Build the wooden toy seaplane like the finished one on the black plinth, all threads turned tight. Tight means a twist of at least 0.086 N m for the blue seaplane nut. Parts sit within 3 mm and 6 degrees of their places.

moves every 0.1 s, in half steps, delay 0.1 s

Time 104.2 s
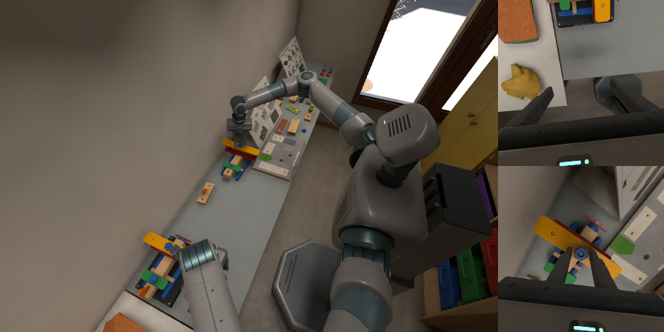C550 R491732488500600500597500524041e573648505 L478693294500600500536500593128e518603222

R502498499500350500500
R503500500500352500500
R503498500500388500500
R503498500500434500500
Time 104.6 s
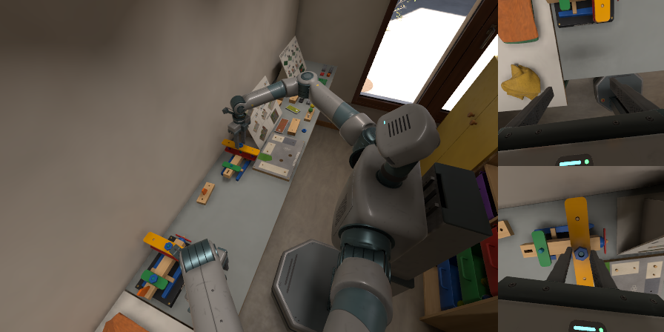C550 R491732488500600500548500588041e573650505 L478693294500600500536500593128e518603222

hold
hold
hold
hold
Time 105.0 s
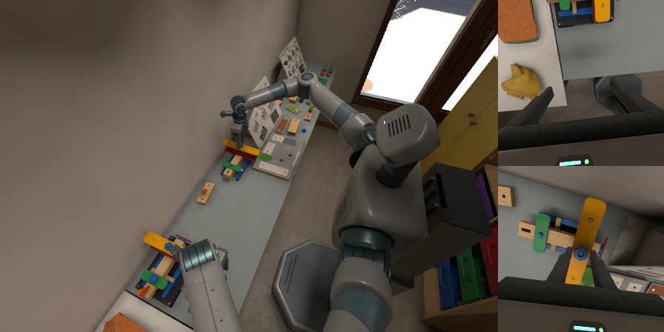C550 R491732488500600500530500595041e573650505 L478693294500600500536500593128e518603222

R502498499500500500460
hold
hold
hold
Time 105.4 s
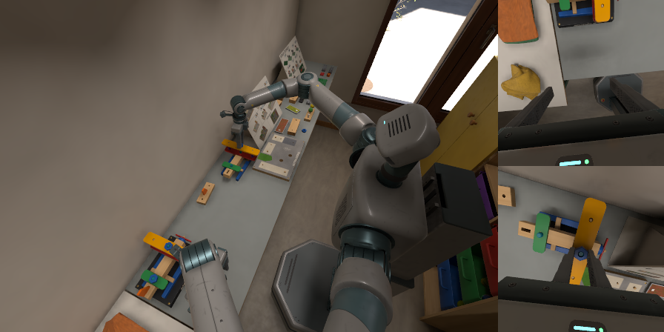C550 R491732488500600500530500595029e573650505 L478693294500600500536500593128e518603222

R503498500500514500500e492494496
R503500500500546500500
R503500500500582500500
R503500500500614500500
R503500500500634500500e495494497
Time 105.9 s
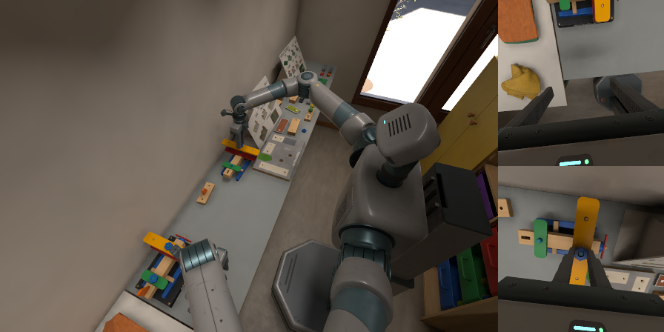C550 R491732488500600500556500583029e573649505 L478693294500600500536500593128e518603222

R502500499500646500500
R502500499500650500500
R502500499500650500500
R502500499500650500500
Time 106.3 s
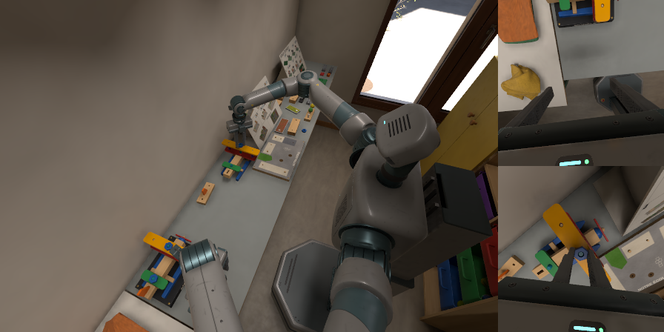C550 R491733488500600500599500517029e573648505 L478693294500600500536500593128e518603222

R502500499500650500500e495494497
R502500499500650500500
R502500499500650500500
R502500499500650500500
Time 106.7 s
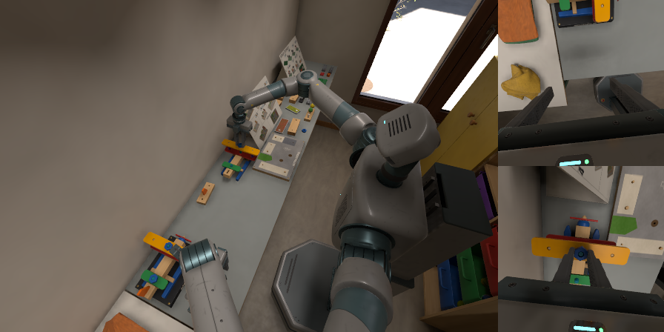C550 R491733488500600500578500437029e573647505 L478693294500600500536500593128e518603222

R502500499500650500500e495494497
R502500499500650500500
R502500499500650500500
R502500499500650500500
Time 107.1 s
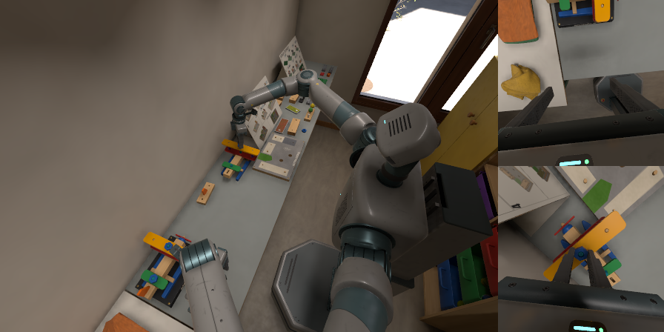C550 R491733488500600500504500400029e572646504 L478693294500600500536500593128e517603222

R502500499500650500500e495496497
R502500499500650500500
R500500500500650500500
R500500500500650500500e493488495
